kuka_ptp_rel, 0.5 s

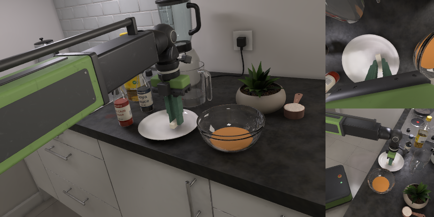R joints 35 185 0 -90 6, 624 -408 36, 0 0 -100, -66 -75 0, 16. Torso joints 702. Camera -103 -345 423, 91 -3 -42, -11 -98 -16

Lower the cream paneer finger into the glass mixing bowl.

GRIP(14.1)
SET_torso({t1 50.4})
